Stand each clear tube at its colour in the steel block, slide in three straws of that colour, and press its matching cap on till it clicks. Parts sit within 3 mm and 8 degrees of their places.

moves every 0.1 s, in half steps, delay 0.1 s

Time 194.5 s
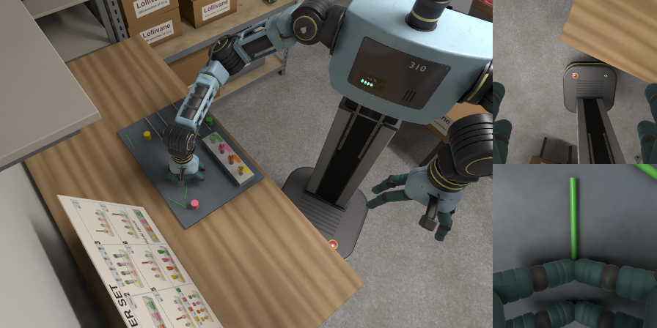C558 R462742382500600500400500499000t519494608i519505608m481506608r481494608e494675451 L583649314500600500412500548112t519566631i519434631m481434631r481566631e655620314

R506482504500502500500i500497499
R508464504500506500500
R520452504500524500500t500503499i500495498m500495497r500505497e500496512
R540448506500552500500t500503498i500495497m500494496r500506496e508504518
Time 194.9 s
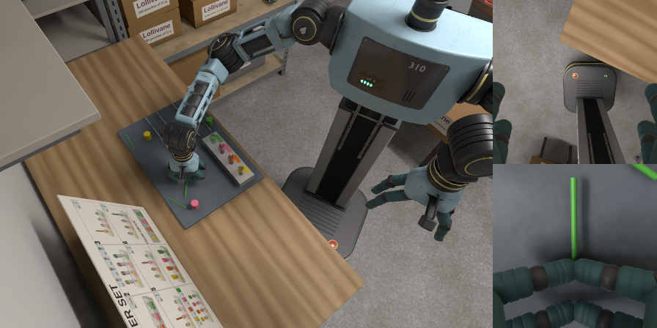C558 R463737383500600500400500503000t519495609i519505609m481505609r481493609e493674453 L583649314500600500412500548112t519566631i519434631m481434631r481566631e655620314

R558454505500576500500t500504498i500494496r500507496e516514518
R566460501500592500500t500504497i500494495m500493495r500507495e522520514
R566466497500598500500t500505497i500493495r500508495e526528504
R564470491500598498500t500505496i500492494m500492494r500508494
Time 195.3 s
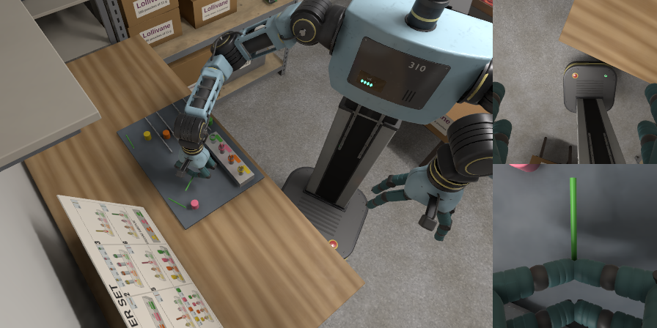C558 R473730383499600500413500549000t519495609i519505609m481505609r481494609e496677456 L583649314500600500412500548112t519566631i519434631m481434631r481566631e655620314

R558474485500598498500e514522488
R554476479500598498500t500506495i500491493m500491493r500509493e500506484
R546478475500598500500e494500480
R538480472498598500500t500507494i500490492m500490492r500510492e490498476
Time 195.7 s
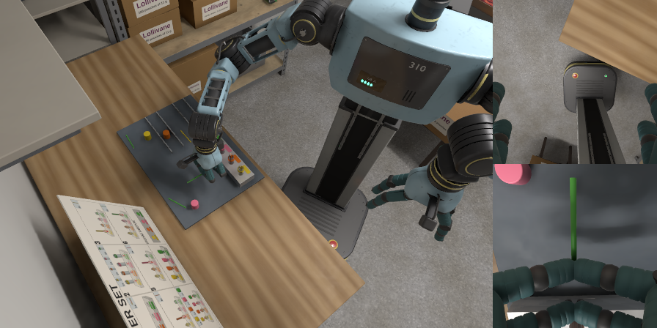C558 R482726380500600500453500588000t519495609i519505609m481505609r481494609e498679454 L583649314500600500412500548112t519566631i519434631m481434631r481566631e655620314

R530482470496598498500e488494478
R522482470492598498500i500489491m500489491r500511491e496502480
R514482472488598496500e510516486
R506482472482596496500t500508493i500488490m500488490r500512490e520524492
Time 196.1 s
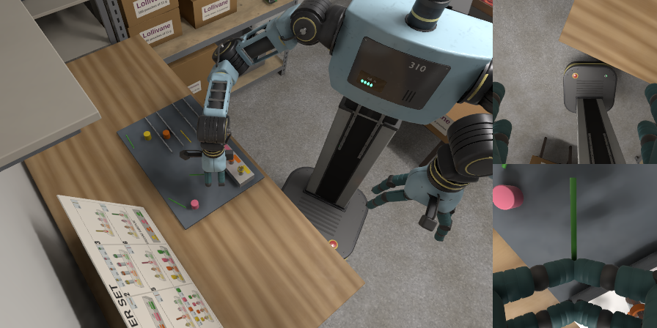C558 R485723374499600496508504600000t519495609i519505609m481505609r481494608e497679451 L583649314500600500412500548112t519566631i519434631m481434631r481566631e655620314

R498480476478596494500e514514502
R492478480476594494500t500509492i500487489m500487489r500513489e514510510
R484474486472594490500
R478472494470592486500i500486488m500486488r500514488
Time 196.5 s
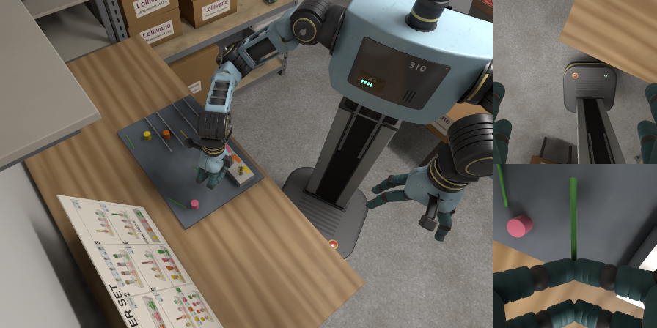C558 R484720370498599484559515580000t519495609i519505609m481504609r481494608e500682453 L583649314500600500412500548112t519566631i519434631m481434631r481566631e655620314

R472468502466590484500
R470464512464588480500t500510491i500485487m500485487r500515487e552534529
R468462522460586478500e564538533
R466462534456582475500i500485486m500485486r500515486e578540535
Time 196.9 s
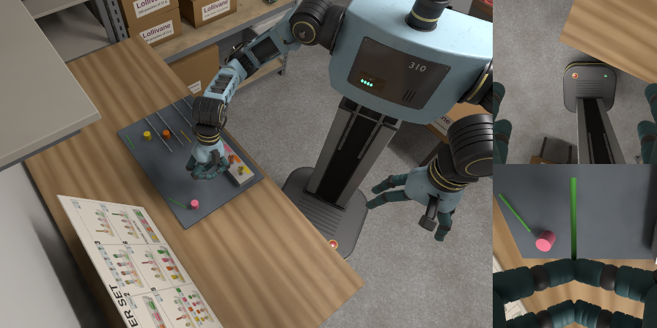C558 R479714371495594465592518536000t519495609i519505609m481504608r481495608e508687458 L583649314500600500412500548112t519566631i519434631m481434631r481566631e655620314

R467462548450578473500e594540539
R471462562444570469500e614540541
R485462582434556473500e647534546
R503460602422536485500e681522548
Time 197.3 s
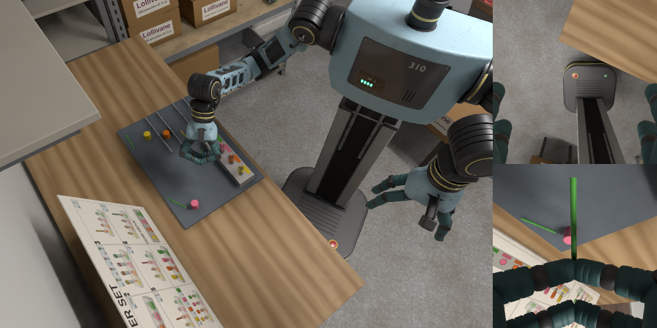C558 R474707379491579440600505492000t519495609i519505609m481504608r481495608e526693465 L583649314500600500412500548112t519566631i519434631m481434631r481566631e655620314

R519464618414520499500e702506540
R529470626408510511500e696494516
R531480624408506517500e664490486
R527494616408504519500e620496461
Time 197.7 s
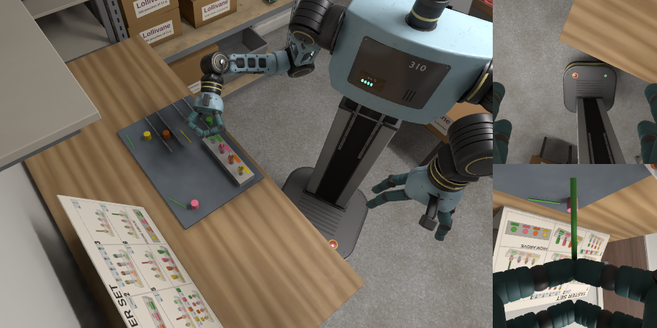C558 R478701398485541410599498483000t519495609i519505609m481504608r481495608e558694469 L583649315500600500412500548112t519566631i519434631m481434631r481566631e655620314

R521502596420504517500
R515508566440502515500
R510512538462502510500
R506514516480500506500
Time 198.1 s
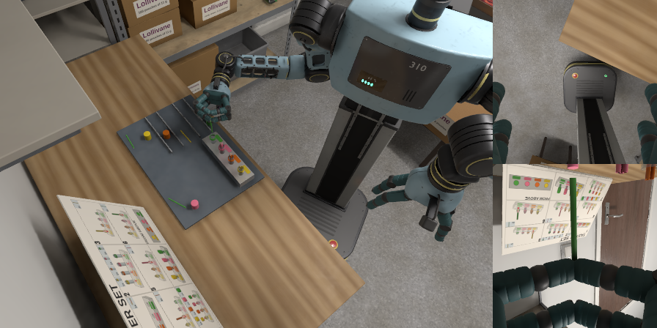C558 R481702411481504402598499481000t519495609i519505609m481504608r481495608e567694463 L583649314500600500412500548112t519566631i519434631m481434631r481566631e655620314

R504512506
R502508502
hold
hold
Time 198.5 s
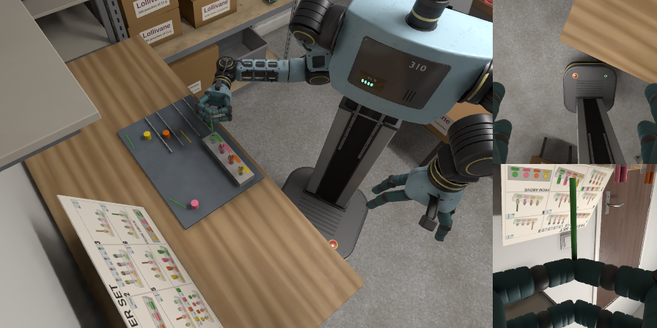C558 R481703411481500402598500481000t519495609i519505609m481504608r481495608e567695462 L583649314500600500412500548112t519566631i519434631m481434631r481566631e655620314

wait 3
R502502502
R500506502498500498500
R500510502498500496500
R500512502
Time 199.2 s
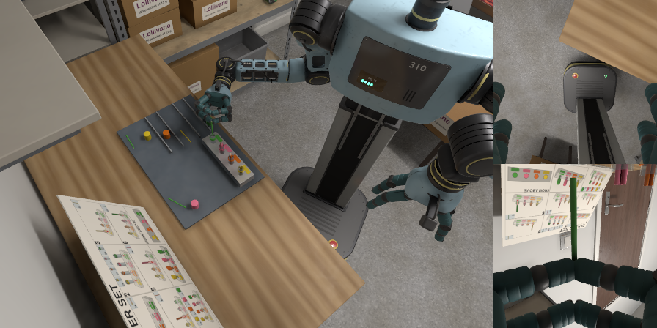C558 R481704411482500402598499482000t519495609i519505609m481504608r481495608e567695462 L583649314500600500412500548112t519566631i519434631m481434631r481566631e655620314

R500514500
R502514500
R502514500
R502514502
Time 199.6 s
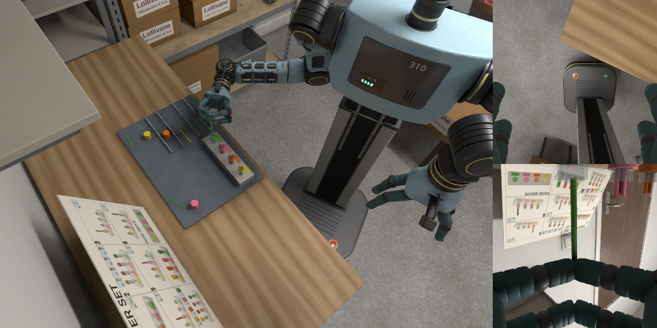C558 R481706411482500402598498482000t519495609i519505609m481504608r481495608e566695462 L583649314500600500412500548112t519566631i519434631m481434631r481566631e655620314

R502514502
R500514500
R500514500
R500514500
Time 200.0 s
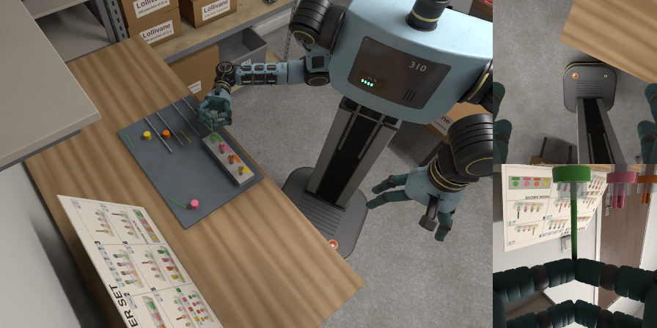C558 R481709411482500402598498482000t519495609i519505609m481504608r481495608e566695461 L583649314500600500412500548112t519566631i519434631m481434631r481566631e655620314

R502514502
R502514502
R502514502
R502514500
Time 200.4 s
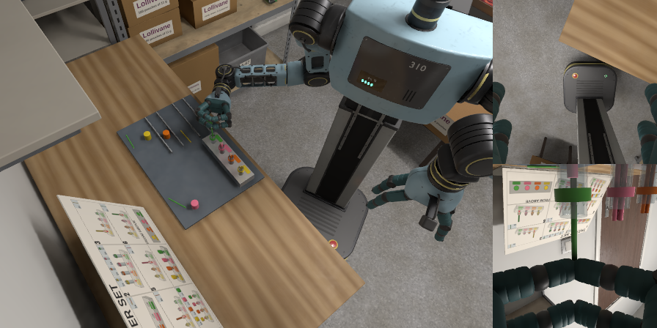C558 R481711411482500402598498482000t519495609i519505609m481504608r481495608e565696461 L583649314500600500412500548112t519566631i519434631m481434631r481566631e655620314

R502514500
R500514500
R500514500
R500512500
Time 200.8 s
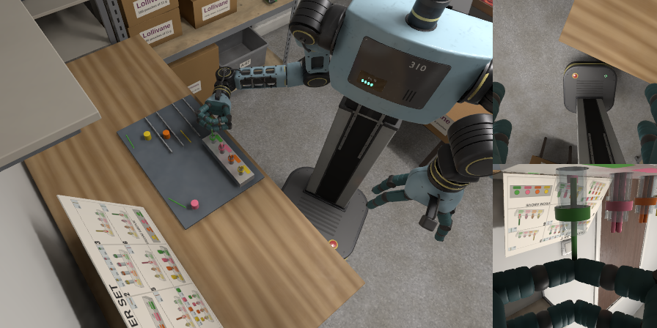C558 R481714411482500402598498482000t519495609i519505609m481504608r481495608e565696461 L583649314500600500412500548112t519566631i519434631m481434631r481566631e655620314

R502510502
R502506502
hold
hold
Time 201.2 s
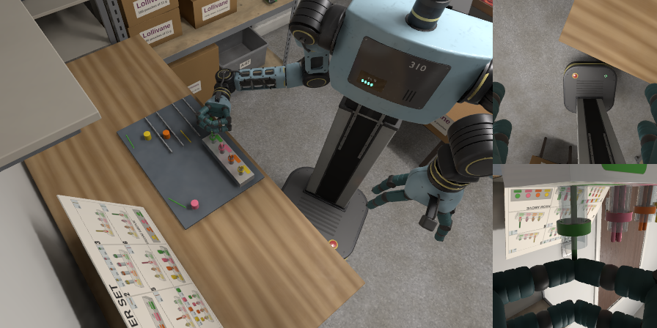C558 R481716411482500402598498482000t519495609i519505609m481504608r481495608e565696461 L583649314500600500412500548112t519566631i519434631m481434631r481566631e655620314

hold
Rt500506495i500491492m500491493r500509493
Rt500501499i500499499m500499499r500501499
Rt500498500i500502500m500502500r500498500
Rt500496500i500504500m500504500r500496500
Rt500490500i500510500m500509500r500492500
hold
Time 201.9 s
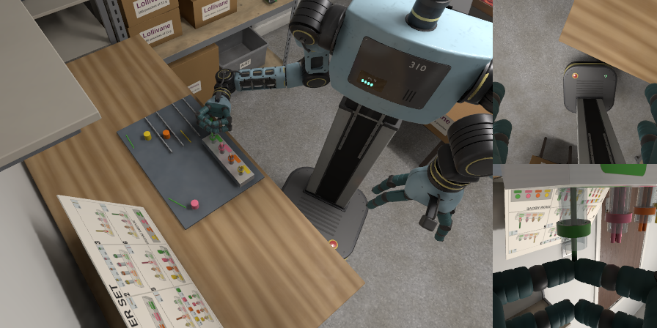C558 R481716411482500402598498482000t519492609i519507609m481507609r481492609e565696461 L583649314500600500412500548112t519566631i519434631m481434631r481566631e655620314

Rm500507500r500494500
hold
hold
hold
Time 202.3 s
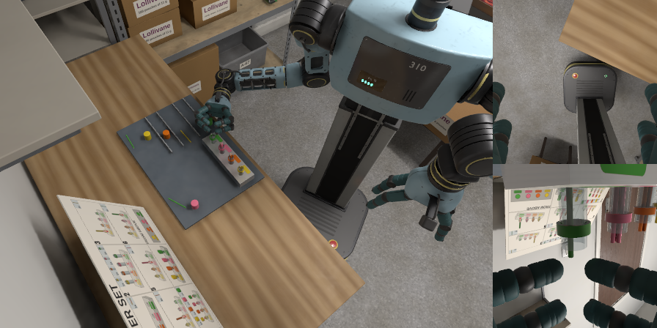C558 R481716411482500402598498482014t519484609i519515609m481515609r481485609e565696461 L583649314500600500412500548112t519566631i519434631m481434631r481566631e655620314

R502496502
R502488502
R502482502
R500482502
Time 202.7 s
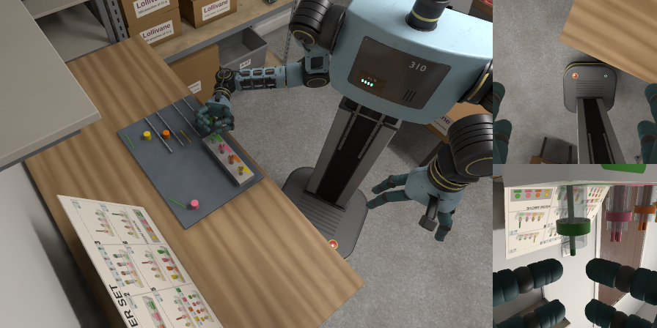C558 R481715411482500402598498482015t519484609i519515609m481515609r481485609e565696461 L583649314500600500412500548112t519566631i519434631m481434631r481566631e655620314

R500486500
hold
hold
hold
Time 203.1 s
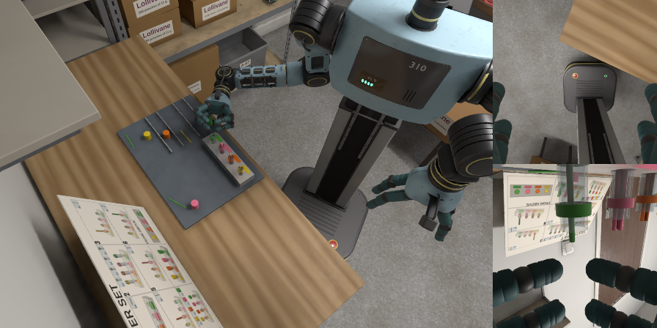C558 R481713411482500402598498482015t519484609i519515609m481515609r481485609e565696461 L583649314500600500412500548112t519566631i519434631m481434631r481566631e655620314

R502492502
R502484502502500498500
R498478496506500490500
R490478486512500480500e496498508
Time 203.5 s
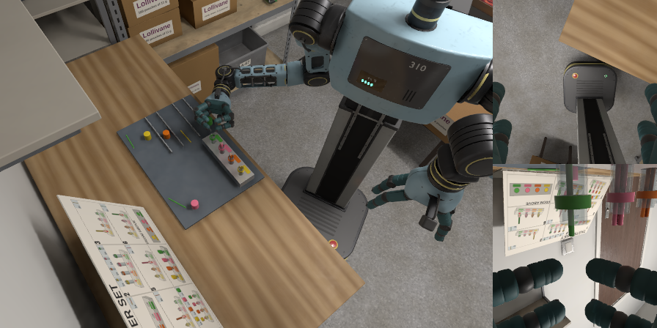C558 R481711410482501402598497482015t519484609i519515609m481515609r481485609e566695462 L583649314500600500412500548112t519566631i519434631m481434631r481566631e655620314

R478480470522504462500
R470486458531506446500
R463490450535512436500
R461494446537516434500
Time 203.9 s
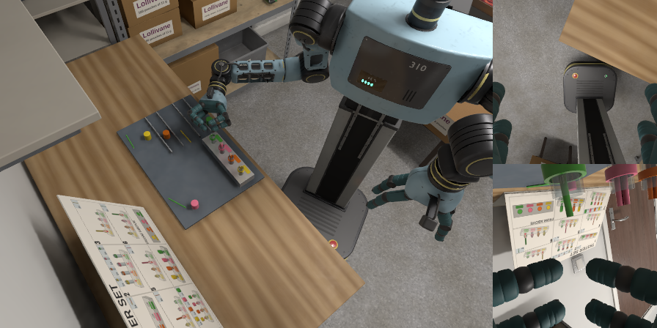C558 R476709404482521404594473477015t519484609i519515609m481515609r481485609e561694466 L583649314500600500412500548112t519566631i519434631m481434631r481566631e655620314

R459498446537520436500e426498531
R461500446539524440500e416500519
R461504446539528442500
R459506444539532442500
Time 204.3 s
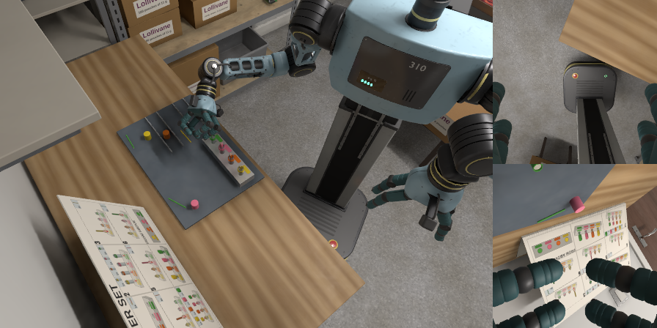C558 R469710395484548414575449458015t519484609i519515609m481516609r481485609e548694470 L583649314500600500412500548112t519566631i519434631m481434631r481566631e655620314

R459512444541536442500
R457514442545542441500
R455518441549550441500
R453518439551558443500
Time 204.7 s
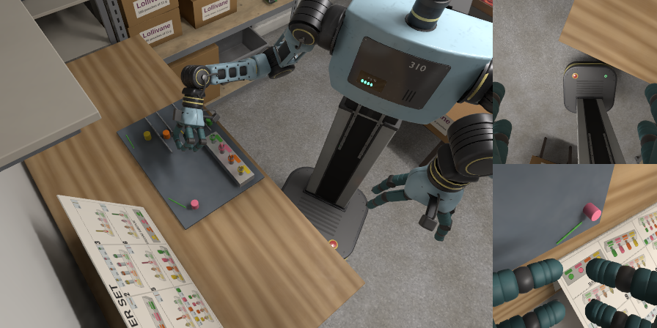C558 R462713385488572432543442431015t519484609i519515609m481516609r481485609e529694465 L583649314500600500412500548112t519566631i519434631m481434631r481566631e655620314

R453522439553564447500e381484401
R455526441555568453500e391476385
R457530442558570459500e405470373
R459534444558572465500
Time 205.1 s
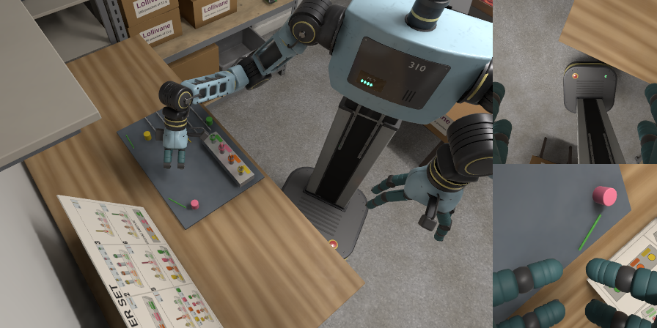C558 R454719375493592462498462408015t519484609i519515609m481516609r481485609e510691448 L583649314500600500412500548112t519566631i519434631m481434631r481566631e655620314

R463542446558572471500
R469550450554568479500e445446375
R480556462542550488500e463452402
R486558474526532496500
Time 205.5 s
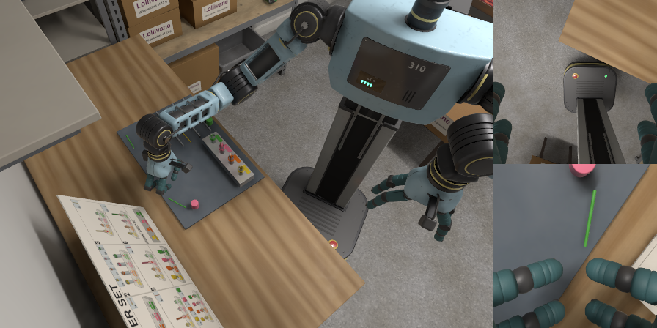C558 R448728367499600495458495409015t519484609i519515609m481516609r481485609e500683427 L583649314500600500412500548112t519566631i519434631m481434631r481566631e655620314

R494550486512516500500
R500538494
R504522496
R506512498498500500500
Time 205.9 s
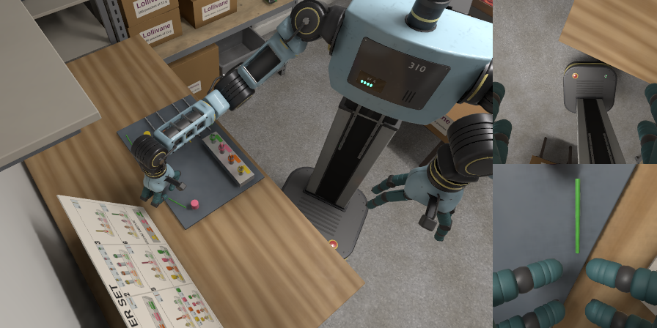C558 R447735366500600501452500412015t519484609i519515609m481516609r481485609e499681422 L583649314500600500412500548112t519566631i519434631m481434631r481566631e655620314

R504504500
hold
hold
hold
R502512500
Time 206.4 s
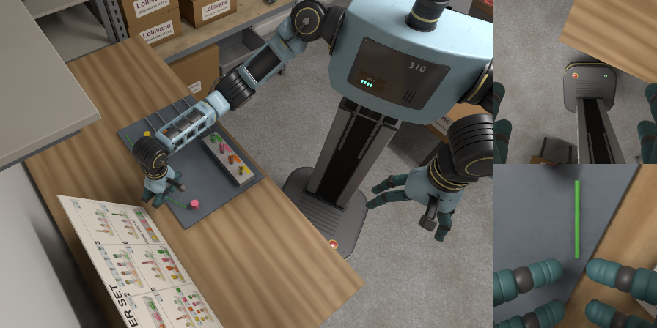C558 R447735366500600500452500412015t519484609i519515609m481516609r481485609e499681422 L583649314500600500412500548112t519566631i519434631m481434631r481566631e655620314

R500524500
R502530500
R502530502
R502522502
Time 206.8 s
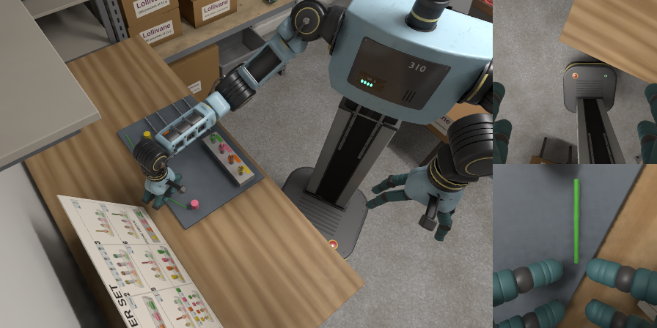C558 R447739365500600500452500412015t519484609i519515609m481516609r481485609e500681421 L583649314500600500412500548112t519566631i519434631m481434631r481566631e655620314

R502514502
R502506502
hold
R502502502
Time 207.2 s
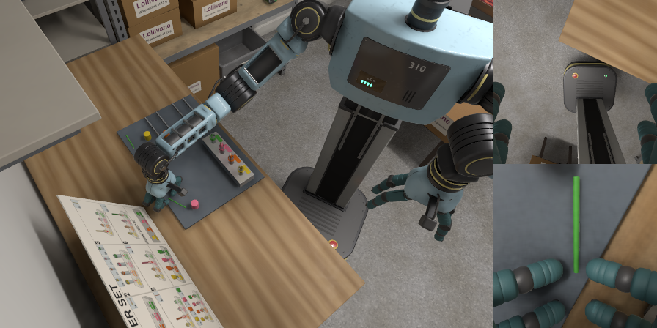C558 R447742365500600500452500412015t519484609i519516609m481516609r481485609e500681421 L583649314500600500412500548112t519566631i519434631m481434631r481566631e655620314

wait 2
Rt500505501i500495501m500495500r500504501
Ri500495500
Rm500495500r500505500
Rt500505500i500495500m500495500r500505500
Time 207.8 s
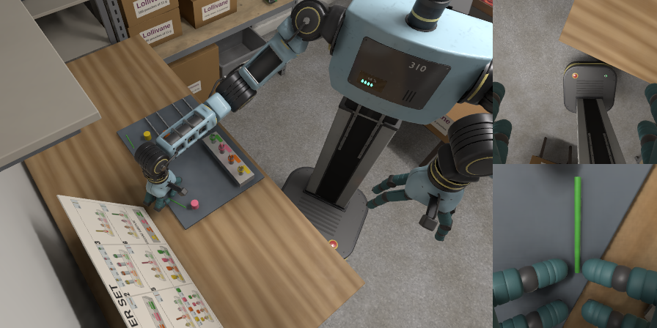C558 R447742366500600500452500412006t519489609i519512609m481511609r481488609e500681421 L583649315500600500412500548112t519566631i519434631m481434631r481566631e655620314

Rt500505500i500495500m500495500r500505500
Rt500505500i500495500m500495500r500505500
Rt500504500i500495500m500495500r500505500
Rt500502499i500497498m500497498r500503498
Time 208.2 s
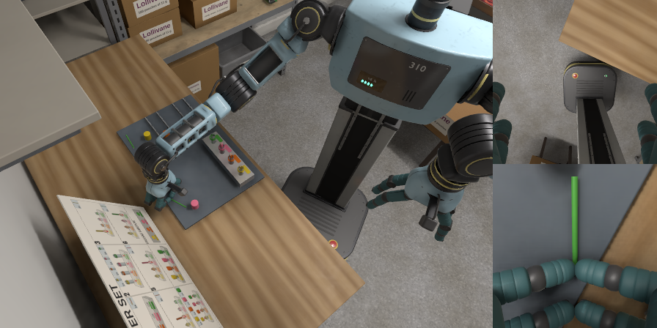C558 R447742366500600500452500412000t519494609i519507609m481507609r481493609e500681421 L583649314500600500412500548112t519566631i519434631m481434631r481566631e655620314

Ri500497498m500496497r500503498
R502498500t500503498i500496497m500495496r500504497
R502488502
R504462506i500497499
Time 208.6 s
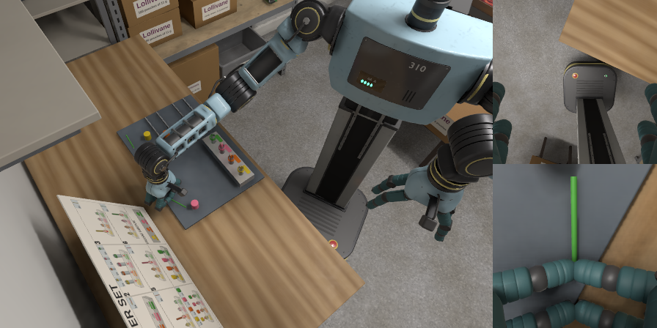C558 R447741365500600500452500412000t519495608i519506608m481506609r481494608e500681421 L583649314500600500412500548112t519566631i519434631m481434631r481566631e655620314

R506436510496496500500i500496498
R506418518480476506500m500495496r500505497
R508414524460452512500t500503498i500495497m500494496e507522590
R510418532448434521500i500494496r500506496e519528616
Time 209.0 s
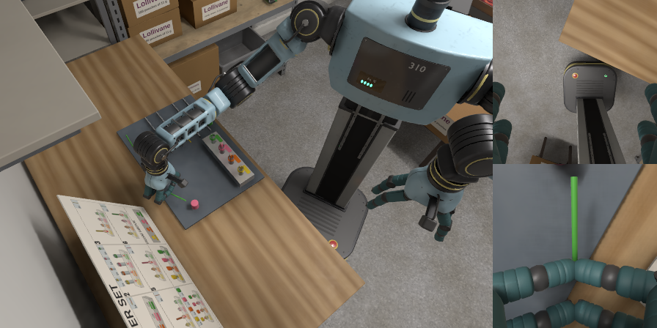C558 R447730367497599490462490408000t519495609i519506609m481506609r481494608e500683430 L583649314500600500412500548112t519566631i519434631m481434631r481566631e655620314

R516426536442426529500t500504497m500493495e531526622
R522432540442424537500i500493495r500507495e543524626
R529434544442426543500t500505496m500492494e559522621
R537436550443430551500i500492494r500508494e577522615
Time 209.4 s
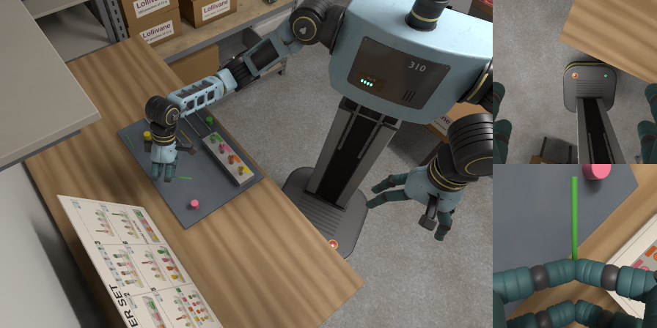C558 R450718373491589456507456410000t519495609i519505609m481505609r481494608e507688451 L583649315500600500412500548112t519566631i519434631m481434631r481566631e655620314

R545436555445434557500t500506496m500491494r500509494e593520605
R551436563445438563500t500506495i500491493m500491493r500509493e611518595
R555438571447444567500e623514581
R557446575449452569500t500507495i500490492m500490492r500510493e631512564
